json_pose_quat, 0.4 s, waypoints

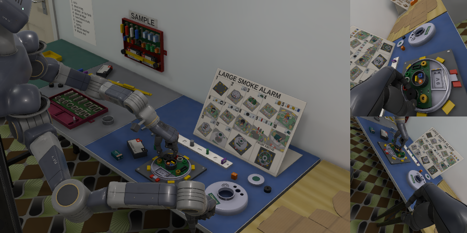R 497 -493 112, 0 0 -100, 50 86 0, 7, tips 15 31 125, 16 62 125, 6 44 74, -10 40 66, -21 39 60. L 524 -58 38, 2 0 -100, -88 48 -2, 15, tips 15 -25 124, 16 -65 125, 7 -45 63, -10 -43 56, -22 -42 51. Base. Camera 209 -1402 1070, 21 82 -53, 97 -25 -1
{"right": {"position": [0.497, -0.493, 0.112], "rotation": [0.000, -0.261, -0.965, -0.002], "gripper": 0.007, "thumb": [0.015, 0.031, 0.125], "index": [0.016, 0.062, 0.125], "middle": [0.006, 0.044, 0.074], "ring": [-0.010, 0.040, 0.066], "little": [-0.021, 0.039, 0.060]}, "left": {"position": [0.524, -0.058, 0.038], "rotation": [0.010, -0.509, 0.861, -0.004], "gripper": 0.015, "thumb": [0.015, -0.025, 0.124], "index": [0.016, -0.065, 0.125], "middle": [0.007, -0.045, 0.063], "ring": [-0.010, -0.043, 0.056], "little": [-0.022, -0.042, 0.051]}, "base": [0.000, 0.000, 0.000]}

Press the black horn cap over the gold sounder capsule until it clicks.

{"right": {"position": [0.496, -0.493, 0.112], "gripper": 0.006, "thumb": [0.015, 0.032, 0.125]}, "left": {"position": [0.523, -0.057, 0.037], "rotation": [0.010, -0.510, 0.860, -0.003], "gripper": 0.000, "thumb": [0.016, -0.038, 0.122], "index": [0.017, -0.054, 0.121], "middle": [0.007, -0.045, 0.062], "ring": [-0.011, -0.043, 0.056], "little": [-0.021, -0.042, 0.051]}}
